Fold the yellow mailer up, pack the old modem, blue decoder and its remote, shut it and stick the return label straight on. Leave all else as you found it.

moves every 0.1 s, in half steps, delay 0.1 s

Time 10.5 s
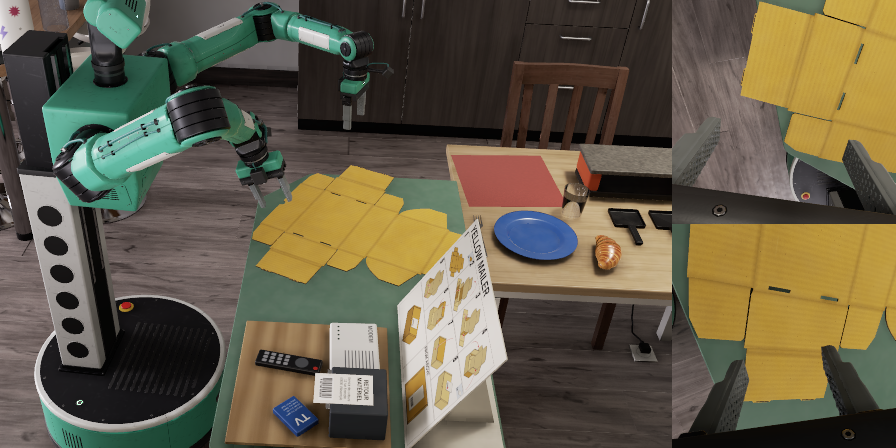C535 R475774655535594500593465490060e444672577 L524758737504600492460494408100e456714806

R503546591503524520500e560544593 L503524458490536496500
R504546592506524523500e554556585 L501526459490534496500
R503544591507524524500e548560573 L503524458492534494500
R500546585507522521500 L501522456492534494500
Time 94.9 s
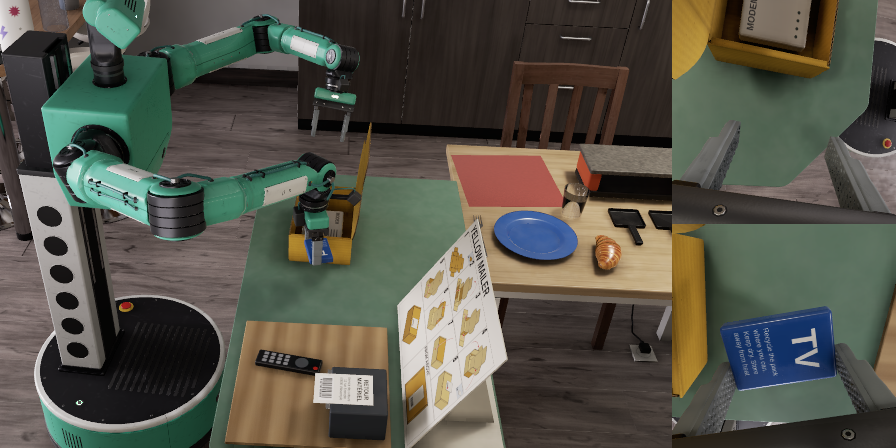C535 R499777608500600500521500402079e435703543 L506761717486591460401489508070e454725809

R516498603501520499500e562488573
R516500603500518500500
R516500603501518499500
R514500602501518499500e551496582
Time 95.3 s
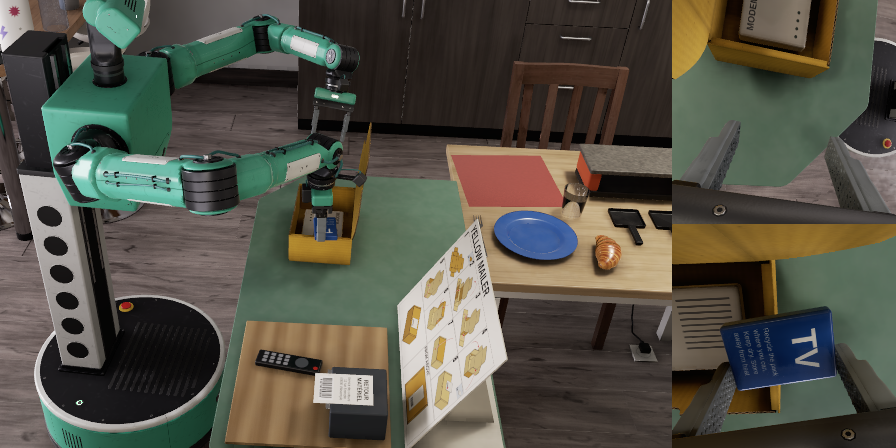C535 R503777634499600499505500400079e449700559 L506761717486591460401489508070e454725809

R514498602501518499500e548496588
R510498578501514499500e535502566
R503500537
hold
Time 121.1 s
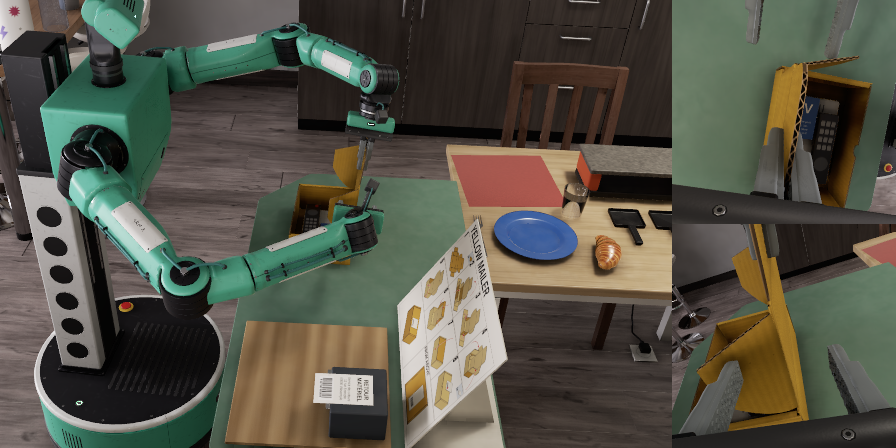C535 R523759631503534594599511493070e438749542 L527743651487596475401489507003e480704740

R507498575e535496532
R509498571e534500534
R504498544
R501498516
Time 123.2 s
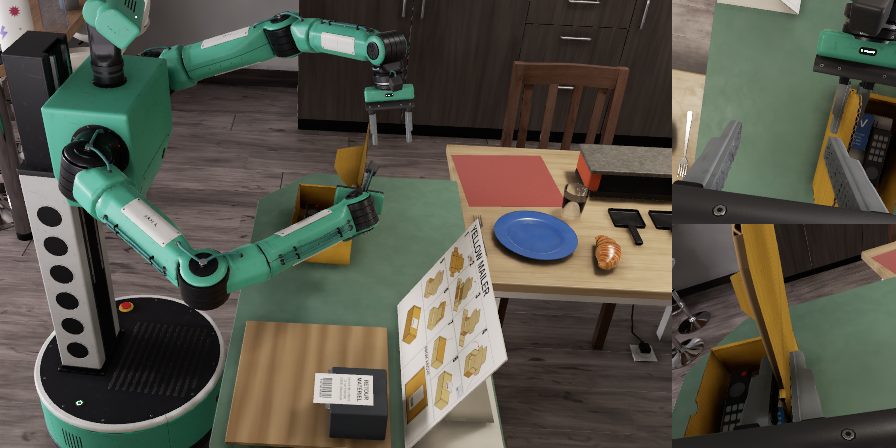C535 R525759649502534594599511494010e445749549 L544723647516595474401517502068e476693730

L455540500514502506500
L429522503518504513500e499494493
L424520506521504518500e496492487
L424532506521502521500e500504483
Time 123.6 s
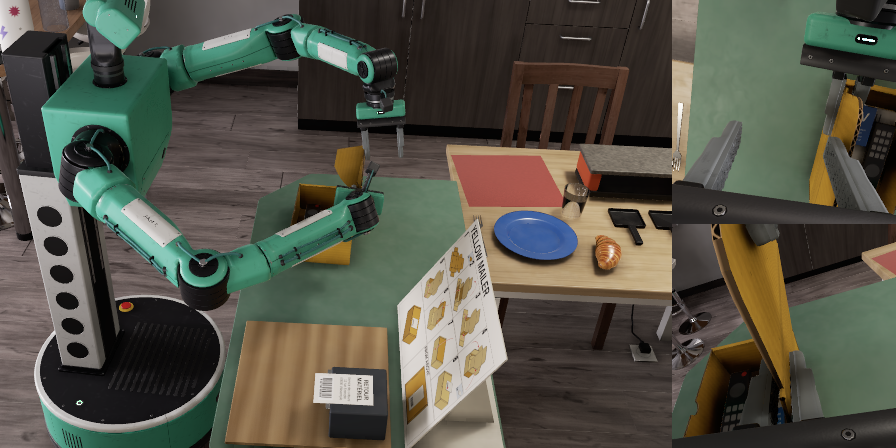C535 R525759649502533594599511494010e444749549 L537732647514598483401514504067e477694731

L436552504520502525500e506522475
R504508501 L452564503518502530500e507536465
L469572503513500533500e511550463
R504508501 L482572501507500530500
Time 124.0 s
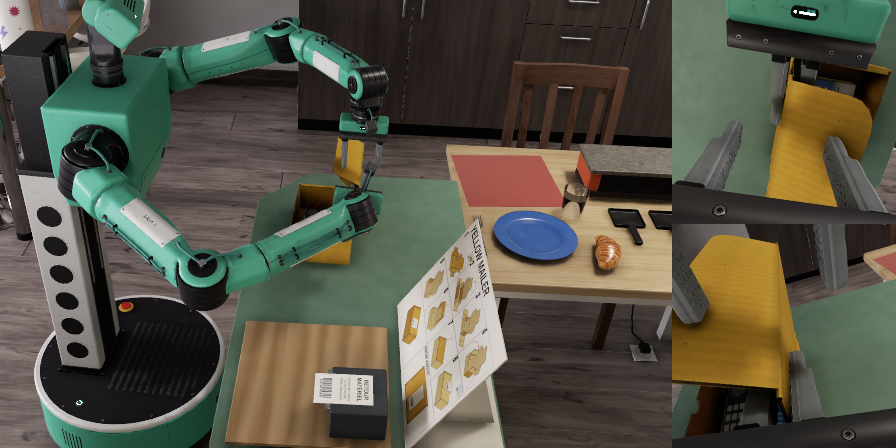C535 R524759649502533594599510495010e444750549 L524742648496600498400496507067e477697727

L492546503503500517500
hold
hold
hold
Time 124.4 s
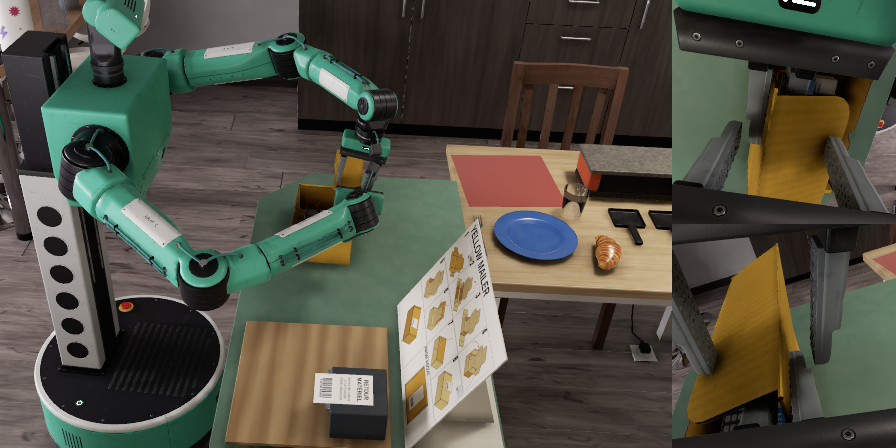C535 R525759649502533594599511494010e445750549 L522752647482598501402482507068e479704723

hold
R501504501497502500526 L494498503500500500485
R500502494 L489496506
R496498459 L492496506
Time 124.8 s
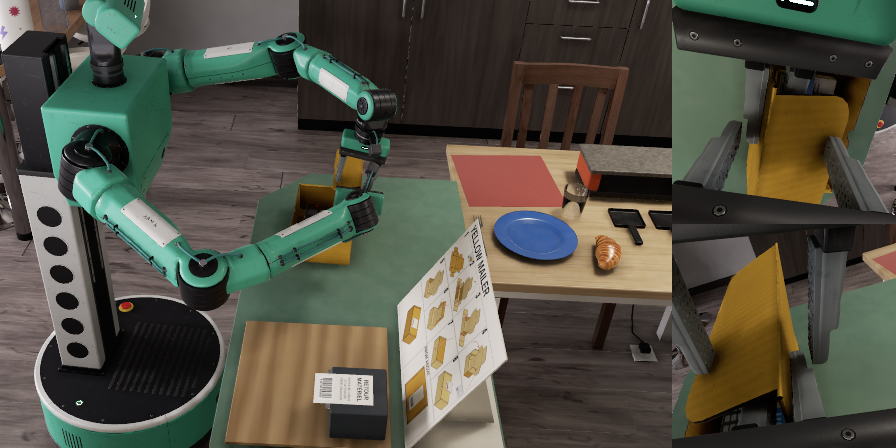C535 R525759649502533594599511494022e445750549 L522752647482598502402482507068e479704724

R490494419 L496498504
R490500397e462496462
R491508404496500499500e469492469
R503526432486494494500e496492493
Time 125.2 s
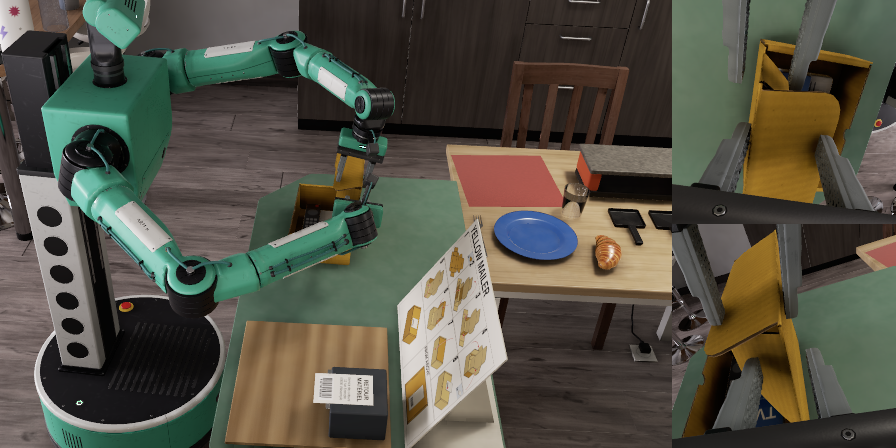C535 R524760634503534594599511493036e438749543 L521751648482598502402482507053e479703725

R515546465476486493500e525488520 L494500503499500496500
R523556489470484493500 L472508506499500487500
R525558500469484492500 L445518507497500477500e500478554
R524564507469484489500 L435526509497500472500e496474558
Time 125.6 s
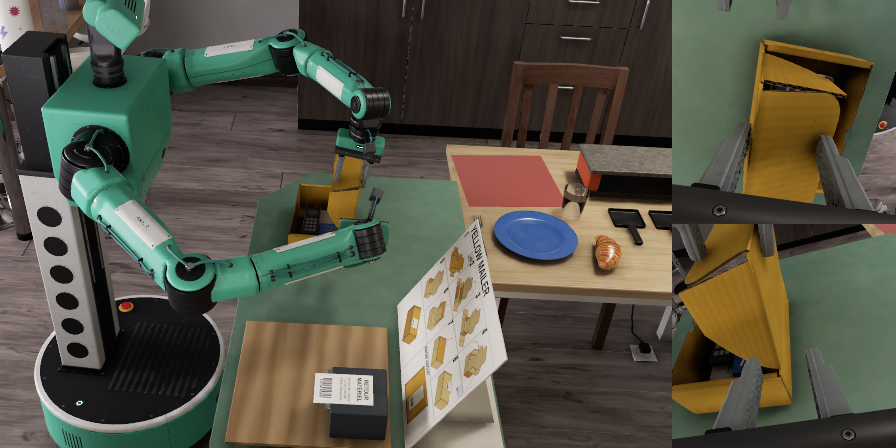C535 R527768623497547588600506500036e440747544 L518752648486599501401486507053e479702728

R523564514472484489500 L441530509497500469500
R514566540482490496500 L455528506499500467500
R502562566493498499500 L465524504499500467500
R490550569e517520525 L470524504497500466500
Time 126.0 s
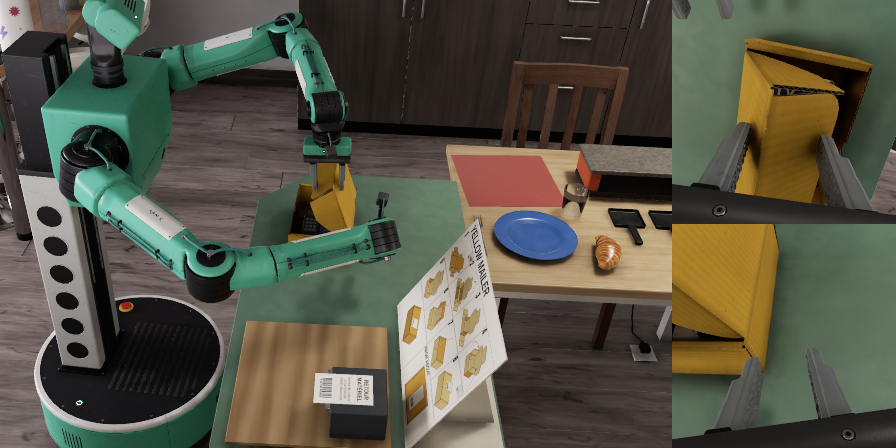C535 R531781625492562578599500510036e448747553 L507757649507600500400507507053e478695739

R485532558499500499500e509514517 L472526503497500466500
R489514534e506508511 L473528504496500467500
L476528504496500467500
L477530503497500466500
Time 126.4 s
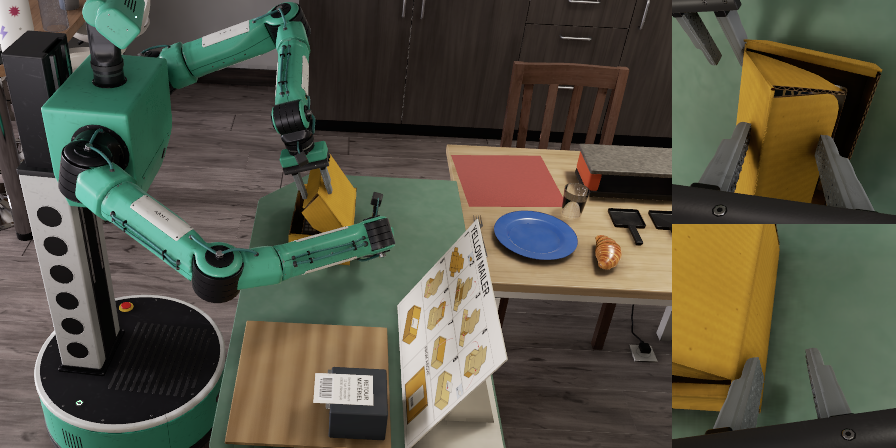C535 R529791639492564576599500511036e450750557 L500763649535594498407535506053e475690741

L479530504499500467500e491484472
L482532504499500467500
L484532504497500466500
L486532503497500466500
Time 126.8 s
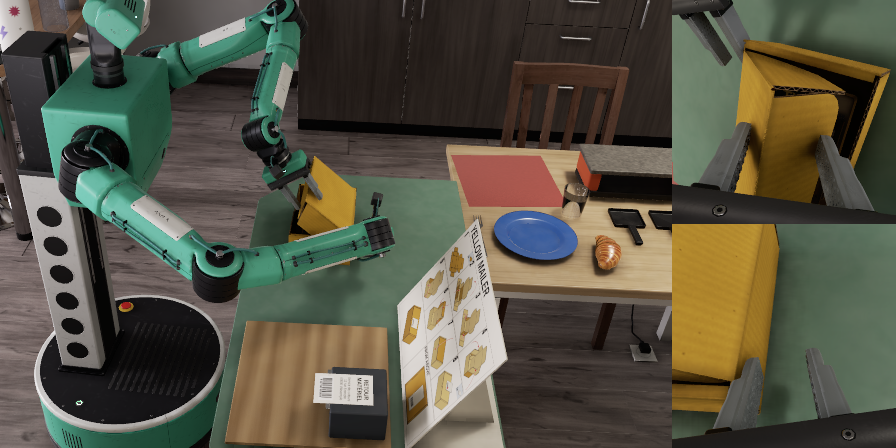C535 R529791639492564576599500511036e450751557 L496769650555583496417555506053e474686735

L489530503497500469500
L493518501499500482500
L497506503
hold
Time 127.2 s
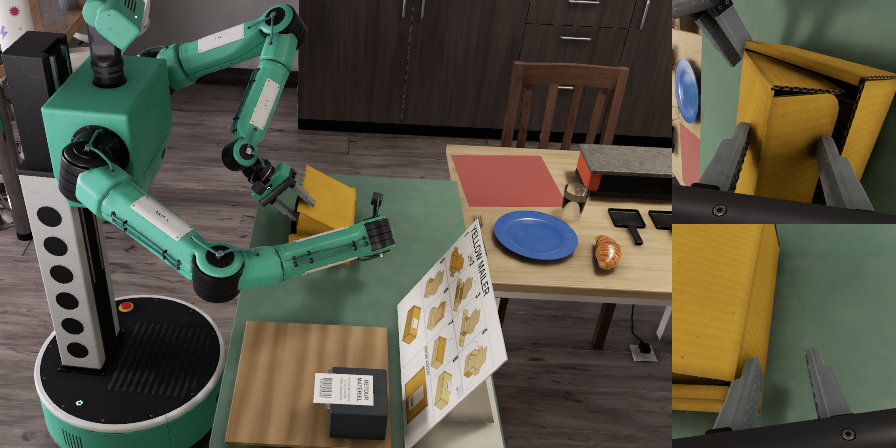C535 R529791639492564576599500511036e450750557 L493775650574567495433574505053e474688727

L500498503500500500500
L499498501500500503504
L494502503501500516500
L492504503501500530500e507504530
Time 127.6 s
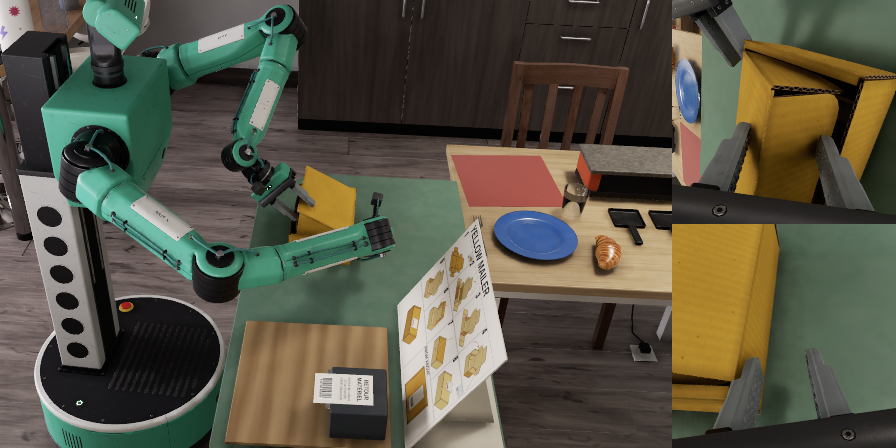C535 R529791639492564576599500511036e450750557 L493776650573568495432573505055e474688727

L490504504503500537500
R497494497 L490504504504500538500
R503468469 L487506504503500540500
R507440436 L486510503503500540500
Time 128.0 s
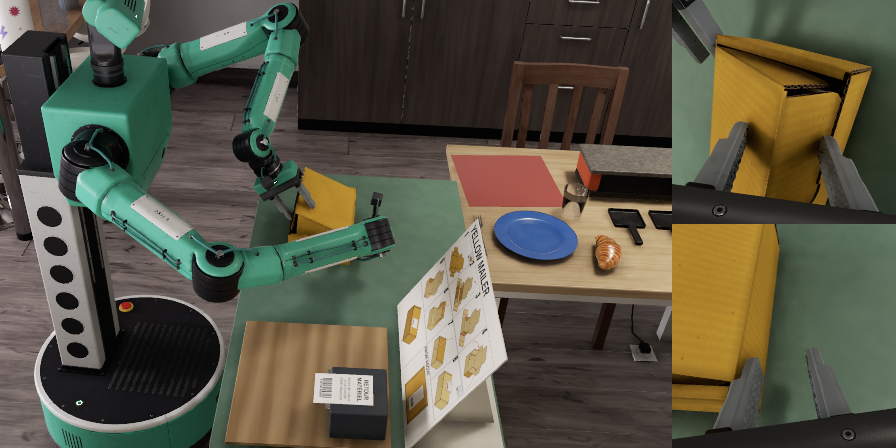C535 R529791639492564576599500511036e450750557 L491776650554584497416555506058e475689734

R503426421499502499500 L486516503503500540500
R490428419 L484520501503500537500
R473438419496502496500e463464452 L487524501501502527500
R459446419491504492500 L490526501500502517500
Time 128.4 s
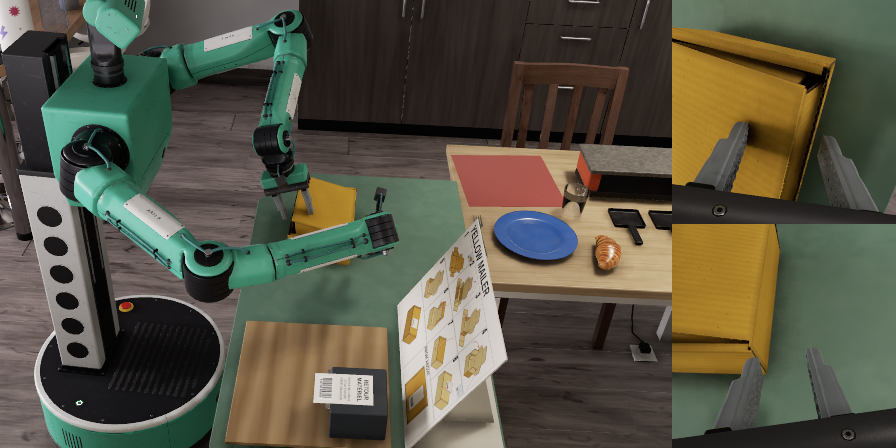C535 R530777623493565576600499510036e446744550 L489779650528596498404528507058e478696738

R448452419486508489500 L493526501500500508500e506520497
R440460421484508487500 L494522503
R439464419486508486500 L497512503
R442468417484508484500e416474445 L497502503
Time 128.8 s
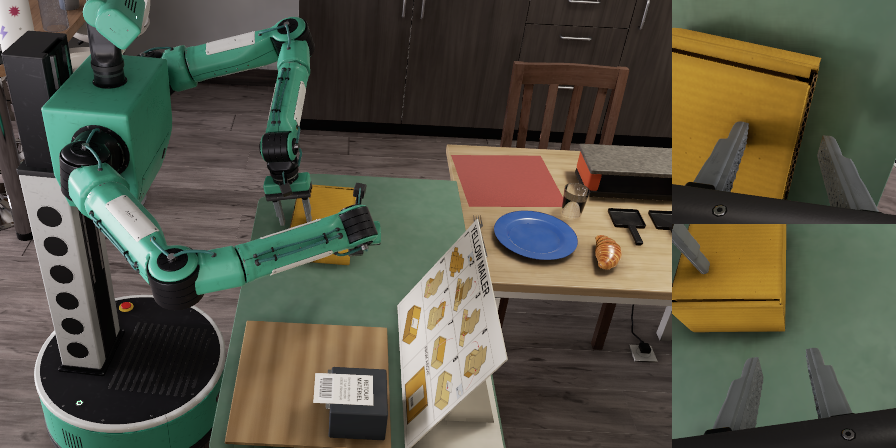C535 R519767605502571570600492505036e431737535 L488785650521598499402521507058e479700738

R446476412482510484500 L499480501
R450480408480510483500 L500458506
R456488405479510482500 L503436517500500503500
R460494401476512479500 L507422530501500504500
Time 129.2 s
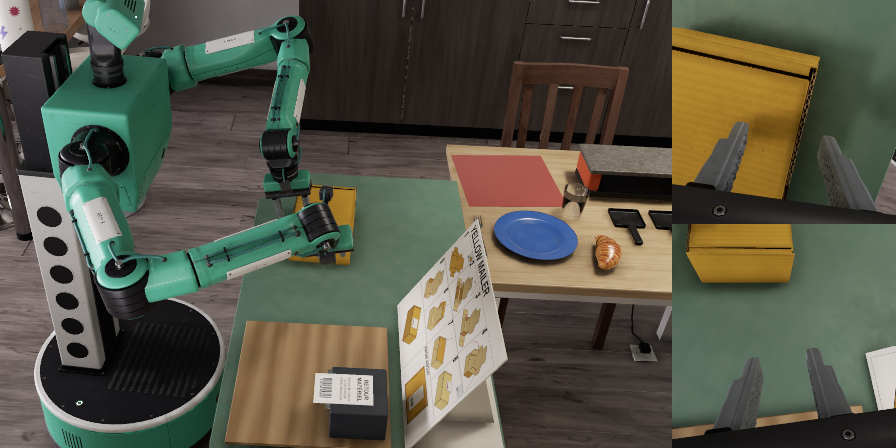C535 R508762585517579559598479499036e412733523 L488781651521598499402521507057e479698740

R466502398476514476500 L507420535501500504500e486466542
R470506397476514476500 L506426534499500504500e485468538
R470510394475514477500 L504452521500500503500
R473510394475514477500
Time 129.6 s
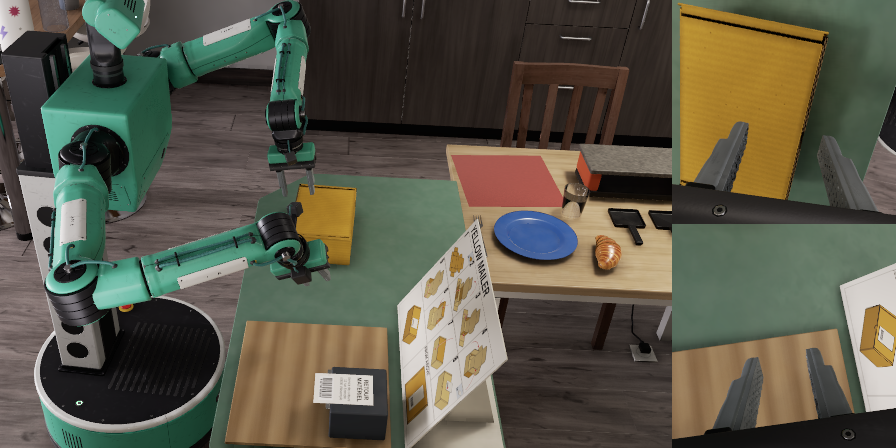C535 R501762562537583542592462495036e392731516 L489765657518598498402518507057e475691749

R474510393476514476500
R473508394476514476500 L499500501
R470506397475514477500
R472506398475514477500
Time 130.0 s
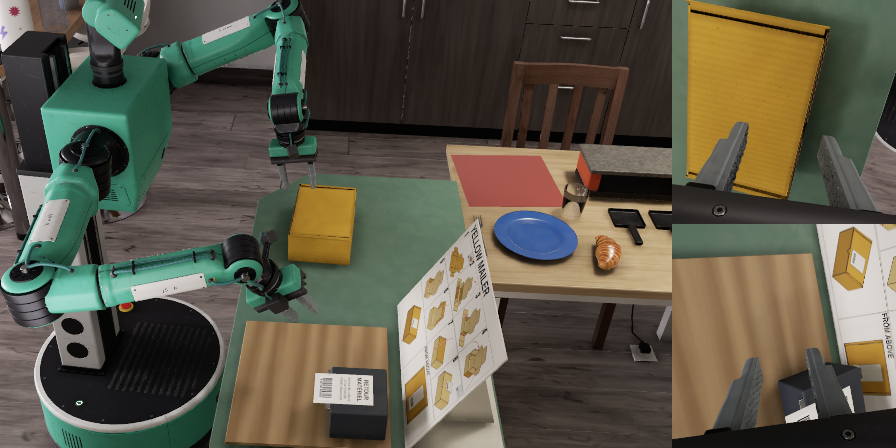C535 R495765538555581522583445494036e373730514 L489763658517599499402517507057e475690749

R473506397475514477500
R474506404477514477500
R482502439486508486500
hold
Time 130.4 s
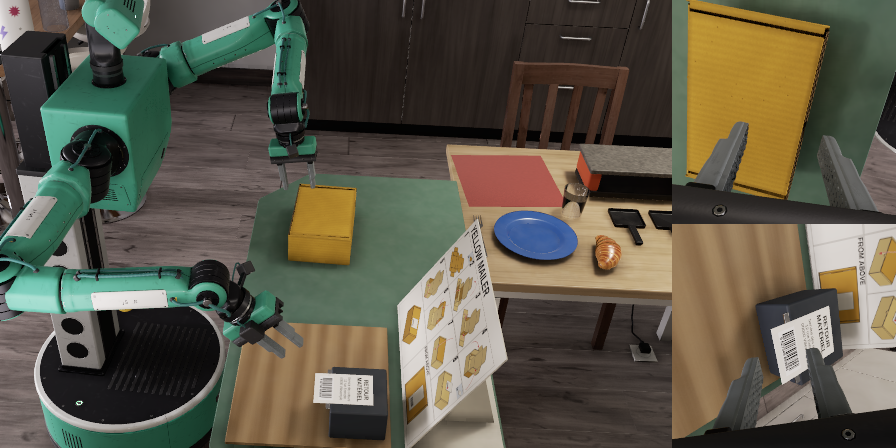C535 R490766515569572501572431498036e359728515 L489763658517599499402517507057e475690749

hold
hold
hold
hold
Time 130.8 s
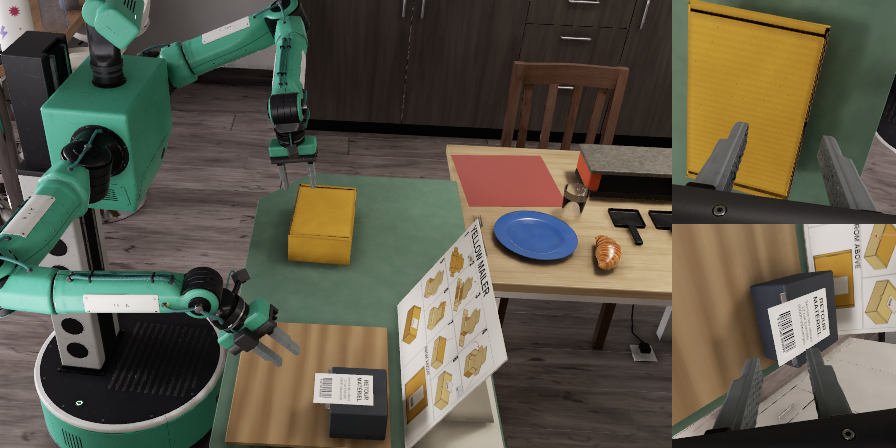C535 R489767512570571499571430498036e357727515 L489763658517599499402517507057e475690749

hold
R499496504
hold
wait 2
R511520497499502484500
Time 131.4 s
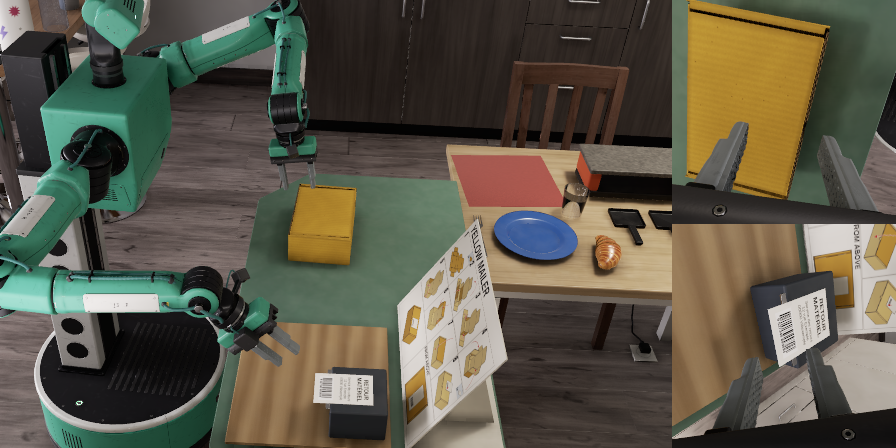C535 R489766513570571499571430498036e357727515 L489763658517599499402517507057e475690749

R525542491499502470500
R528552489499502465500
R530550490500502466500
R537544494500500472500
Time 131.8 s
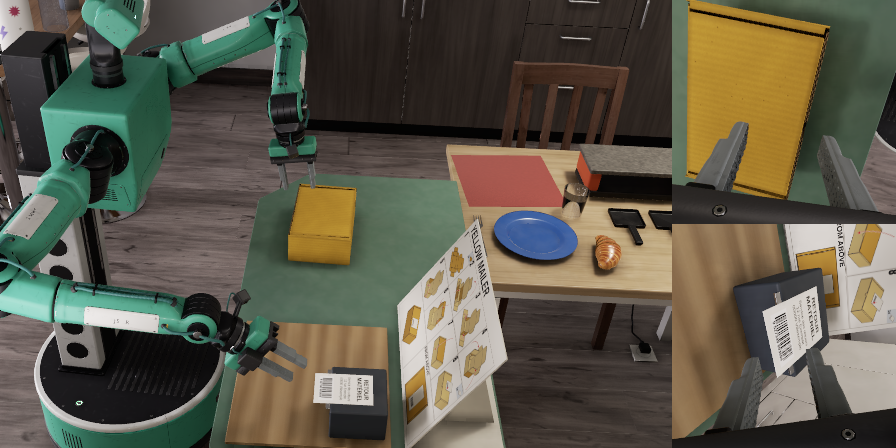C535 R494774511582558497558418498036e357728515 L489763658517599499402517507057e475690749

R545534497499500479500
R538522499
R527514501499500496500
R513504501
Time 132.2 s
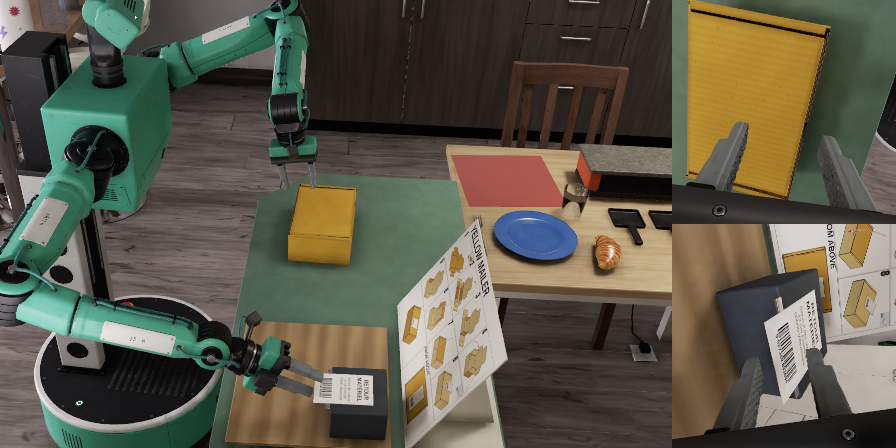C535 R503783509590544497544410498036e364731515 L489763658517599499402517507057e475690749

hold
hold
hold
R499498501500500500493 L499498501500500500513
hold
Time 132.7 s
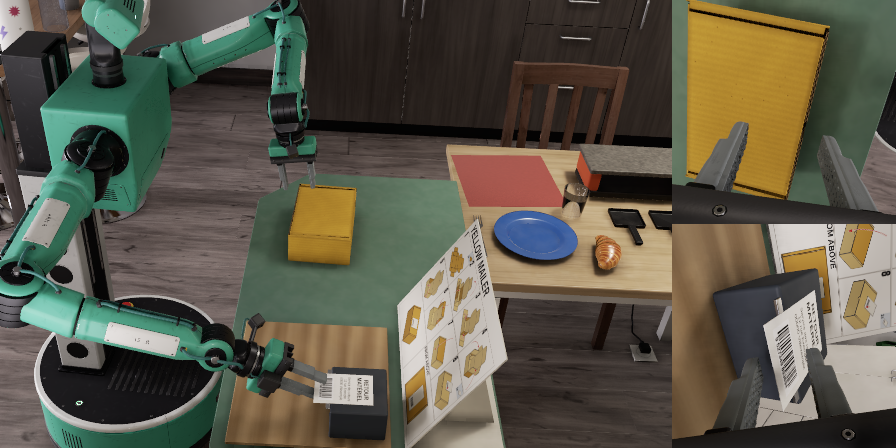C535 R504783509590544497544410499036e366731514 L489763658517599499402517507057e475690749

R497496503500500500493
R499496504
R499496504500500500493
hold
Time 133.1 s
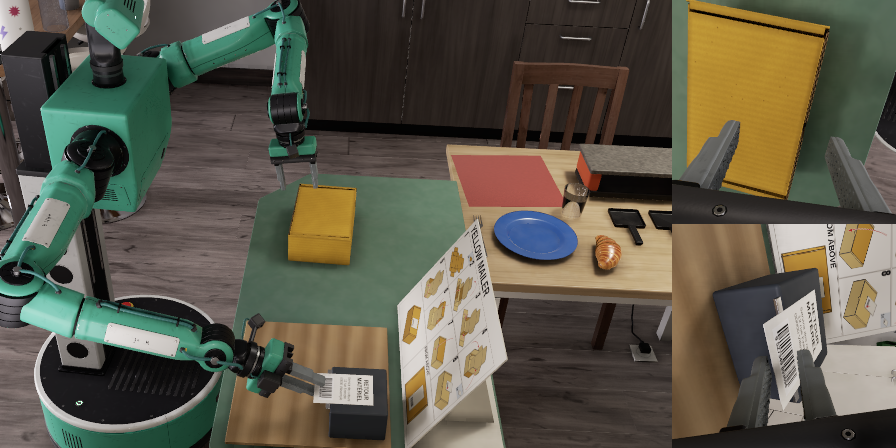C535 R504783509590544497544410499022e366731514 L489763658517599499402517507070e475690749

R497498503500500500494
hold
R499498501500500500497
hold
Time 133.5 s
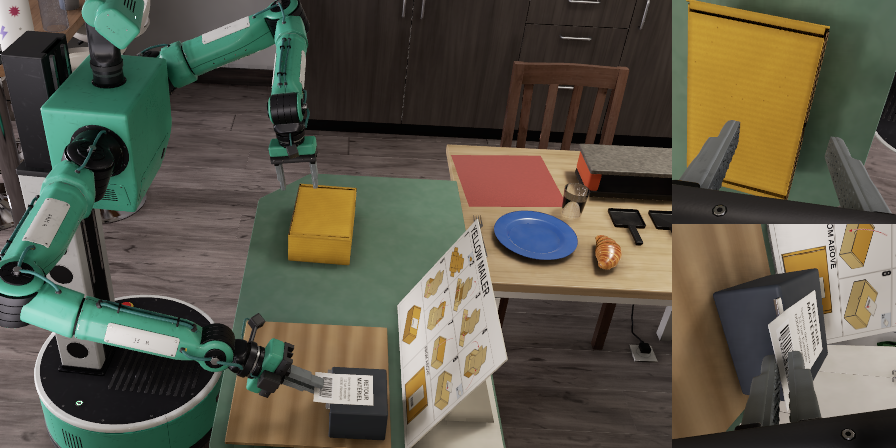C535 R504783509590544497544410498008e366731514 L489763658517599499402517507070e475690749

R500498503500500500497 L500498503500498500500
R497490503 L510496504499484501500
R494484503 L518492504497470503500
R492452506 L520490506497464503500
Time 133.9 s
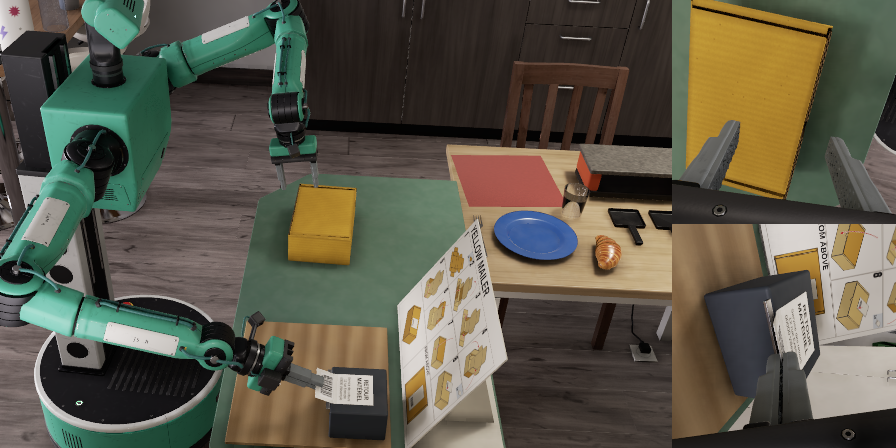C535 R505781509590543498542409498000e366731514 L490762658517599499401517502070e475690749

R489422514499502501500 L518488507497462503500
R490430550 L518488510497464503500e499494496
R499454583 L523490508497464503500e497494494
R506478602501498501500 L523492506497464503500e499498493
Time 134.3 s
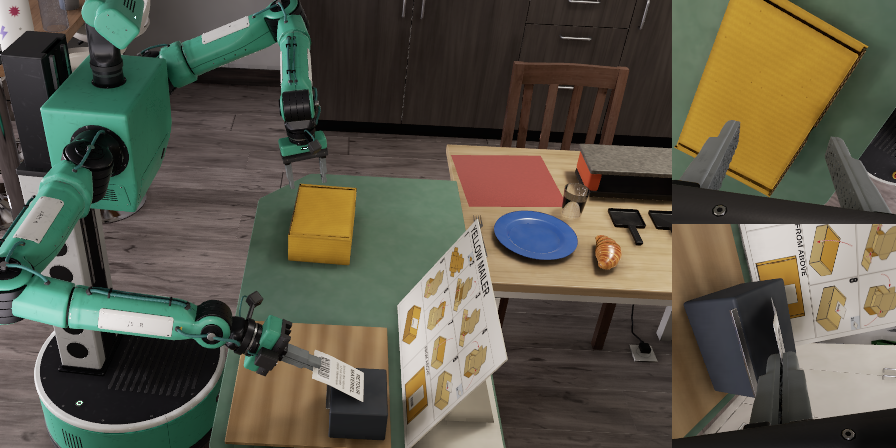C535 R503769513590544496544410499000e362729515 L495760659514599502404514475070e475689749

R507490609 L523492506497462503500e501500493
R506496610500500503500 L521490507497464503500e501500496
R503494613 L520490506497464503500e500500494
R503494613 L520492506496464504500e500500494
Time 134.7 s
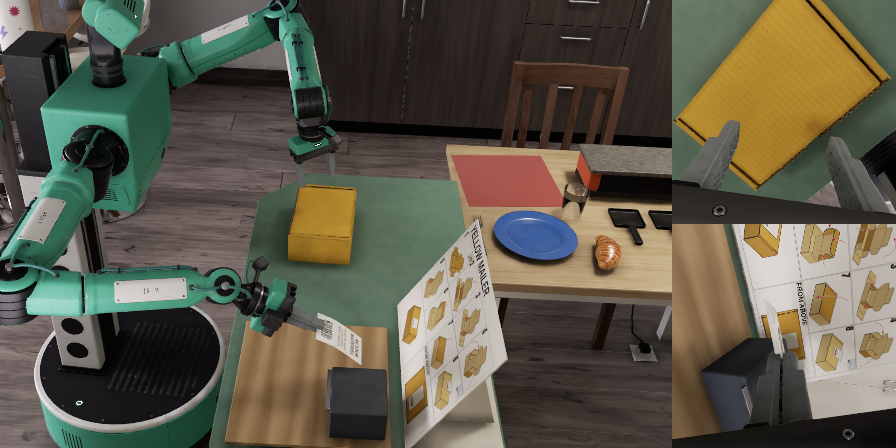C535 R505767536589545497545411498000e366730514 L500759660511599503415511449070e474689748

R502494612e554506497 L520490506497464503500
R500494610e562504500 L520490506497464503500
R500492610 L521490507497464503500
R499492612500500503500 L521492507497462503500
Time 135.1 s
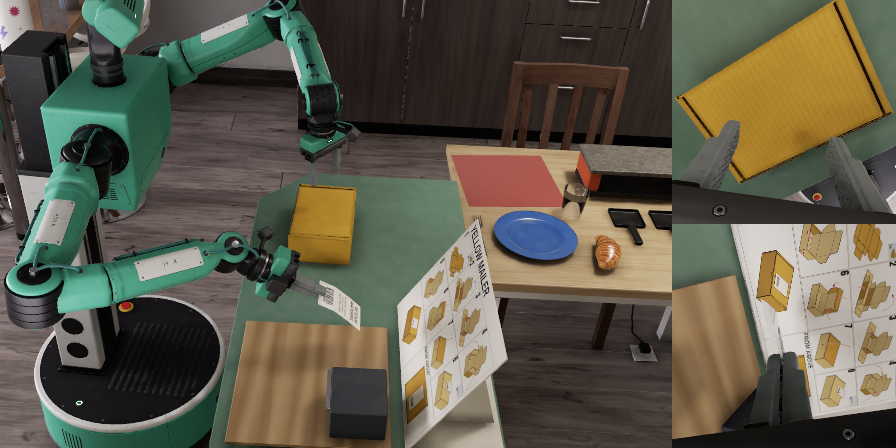C535 R505766560589545496545411498000e377732515 L505757661507600503432507427070e474688747

R497492610 L521490504497462503500
R497490610 L521490504497464503500
R496490612 L520490506497464503500
R495492610500502500500e606512532 L521490507497464503500e500498492
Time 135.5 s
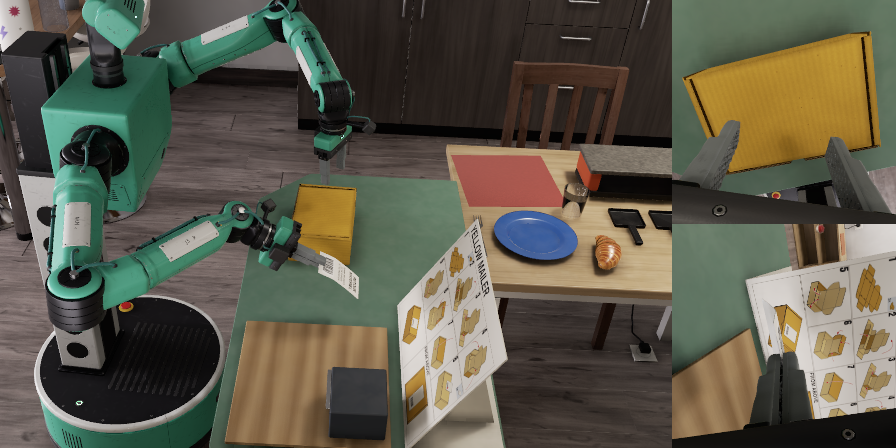C535 R505764585589546496546411498000e395735517 L510755662504600502456504410070e474688747

R493492612e612512544 L521490507497464503500e500498492
R493494612500502497500e612516552 L520490506497464503500e500500492
R493498609499502496500e610520559 L518492504497466503500
R490500612499500493500e609524572 L511492503499478501500
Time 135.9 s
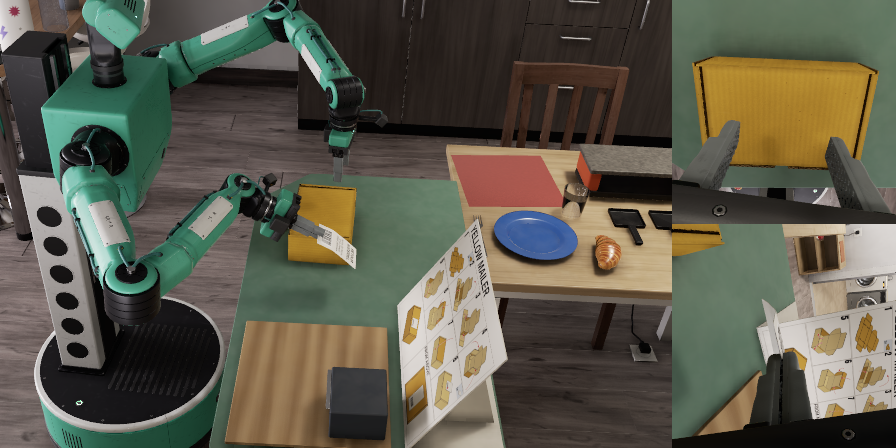C535 R504763608589546495545411497000e418738526 L515754663501600501482501402070e474688746

R489504610499500490500e603528580
R487508609499502490500e599534590
R487512609499502487500e592536597 L497498503
R486514610499502484500e585536604
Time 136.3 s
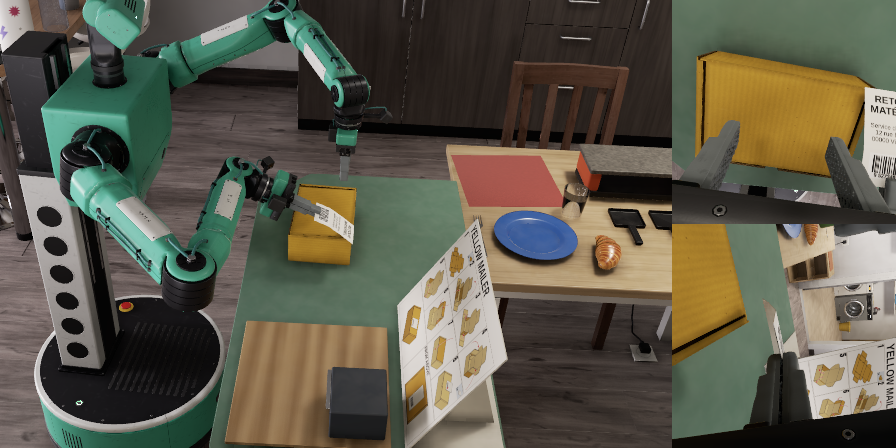C535 R502764632592540494540408497000e441744544 L517753663500600500492500400070e474687745

R486516608499502484500e574538610
R485518606499500484500e561536612
R483516599499500484500e550532606
R489508562500500489500e528516568
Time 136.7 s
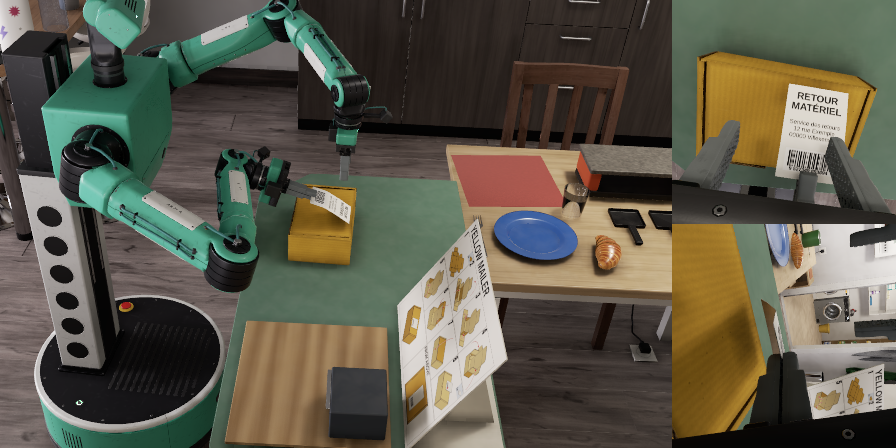C535 R499768656595529493529404498000e457752569 L517753663500600500492500400070e474687745

R496502521e507506524
hold
hold
hold
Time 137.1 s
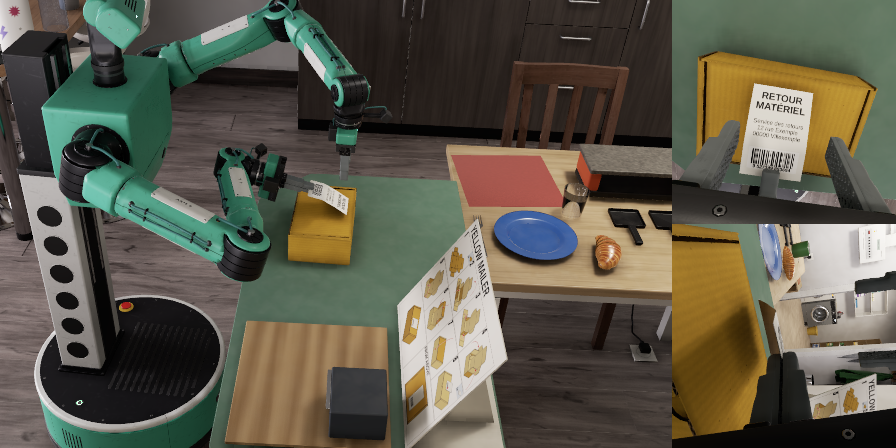C535 R498770664597524492524403498000e461754578 L517753663500600500492500400070e474687745

hold
L499498501
R499500499 L499498501
hold
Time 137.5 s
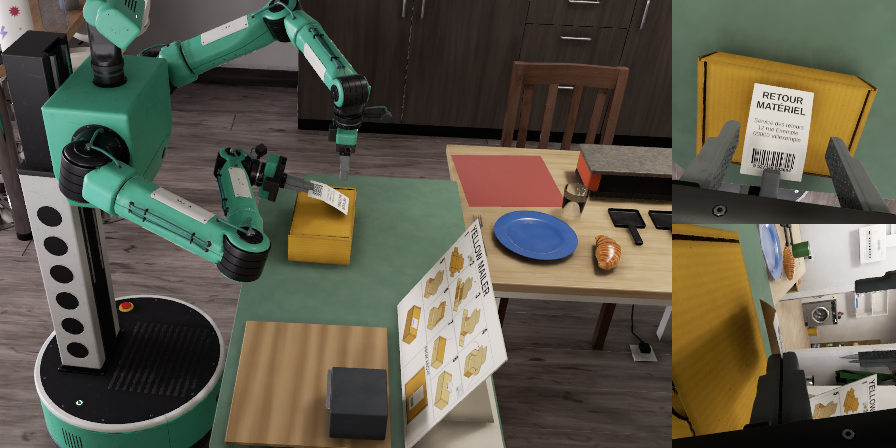C535 R498770664597524493524403498000e461754577 L517753663500600500492500400070e474687745

hold
hold
R494512497500502500500 L494542500500500500493
R489524494 L492584500
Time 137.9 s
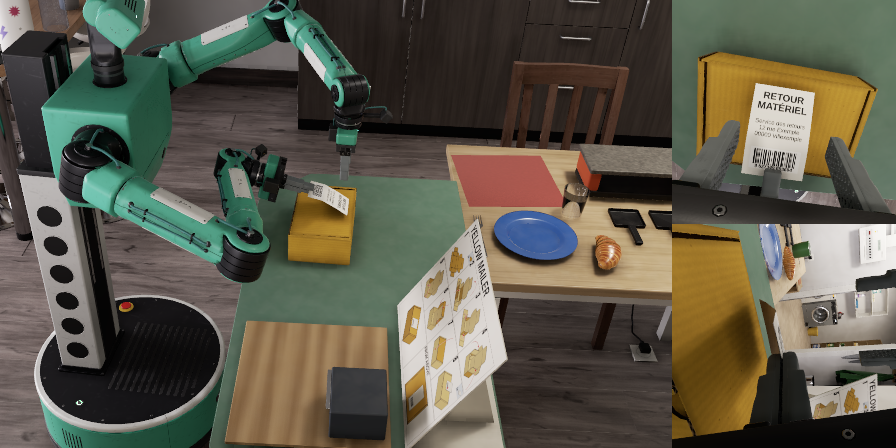C535 R498770664597524493524403498000e461754577 L517753663500600500492500400070e474687745

R490530496 L492600500500500500493e518546499
R490528499 L489594500500500500493e516540496
R489524500 L490570499499500499493e513534493
R489520503 L494546500499500499493e508524494
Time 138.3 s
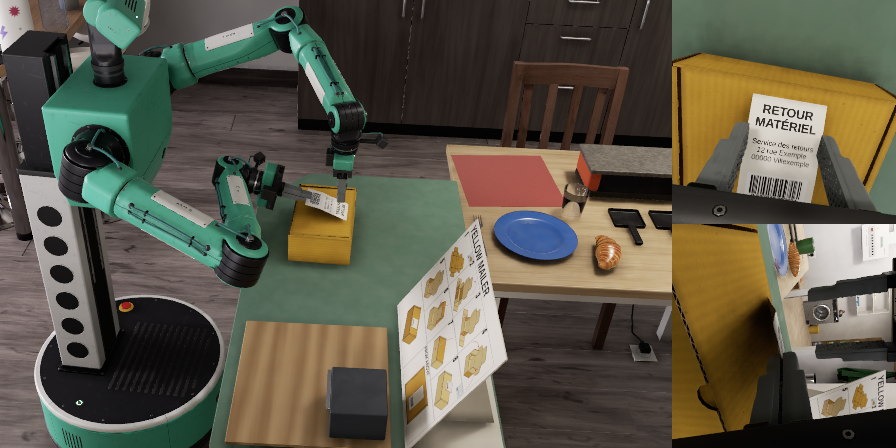C535 R496776663597524492524403498000e459758577 L516773663500600500492500400056e478696745

R489522503 L497528500500500500493
R490520501 L499526501500500500493
R494512500 L499522501500500500493
L499518501500500500493
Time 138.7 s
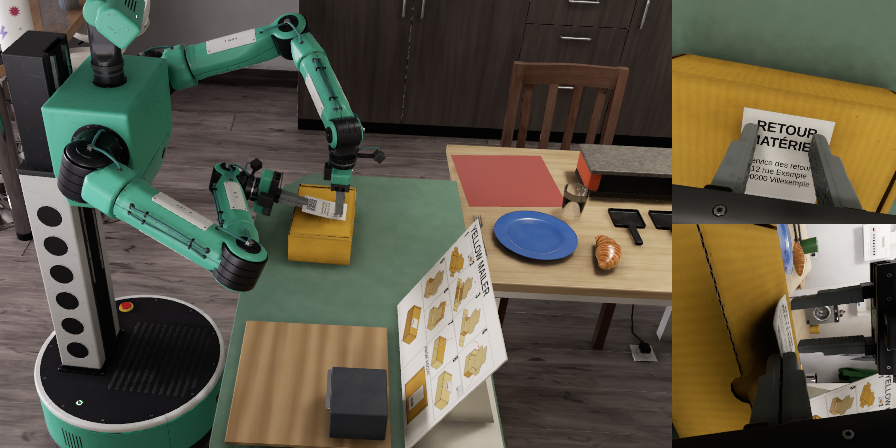C535 R494781663597524492524403498000e459761577 L515781663500600500492500400042e479700744

R497498500 L497510500500500500493
L497504500500500500495
hold
hold
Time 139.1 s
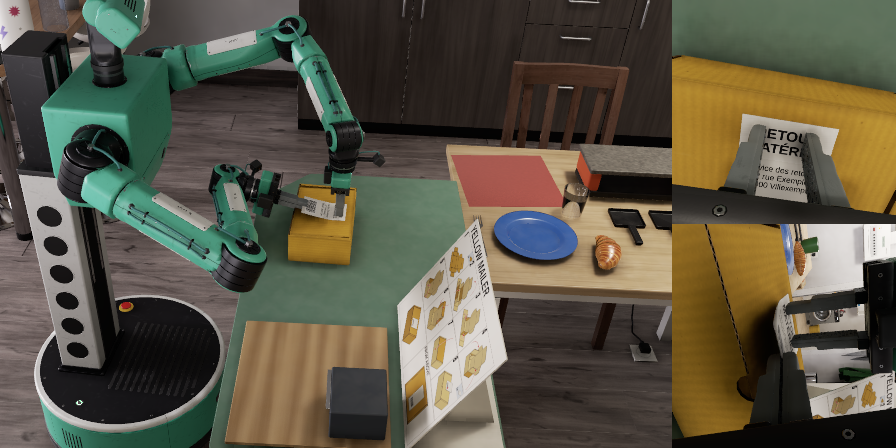C535 R494782663597524492524403498000e458762577 L515783663500600500492500400030e479701744

R497494500500500500513
R497492500
R497492500
R493492501
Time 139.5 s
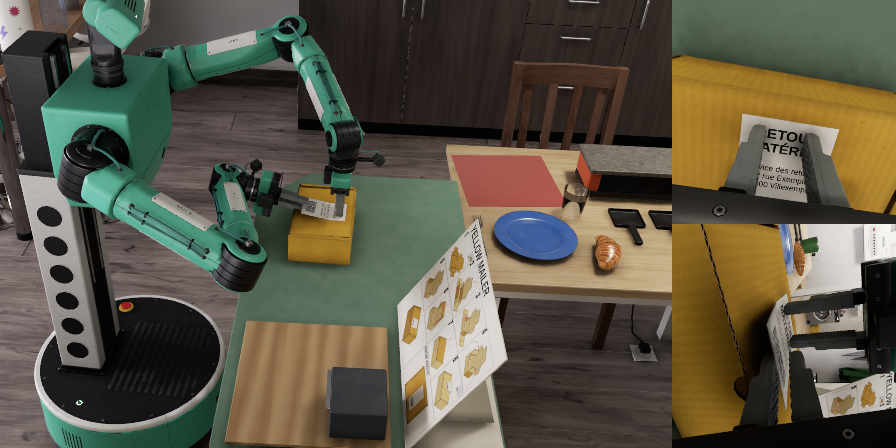C535 R494781663597524492524403498013e459761577 L515783663500600500492500400030e479701744

R473492504500494503500
R453494504500488508500
R445502504499484516500e493498482
R449512506499482521500e491496477
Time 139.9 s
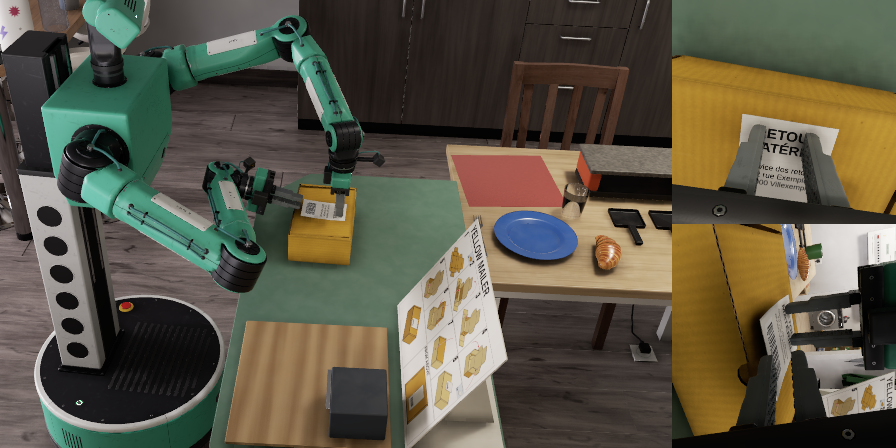C535 R489780663596527496527404499013e458761576 L515783663500600500492500400030e479701744

R462532504500482525500e484502473
R480550503500484525500e480506469 L494504500
R503548500499490521500 L482504501
R517536497499494516500 L463504503
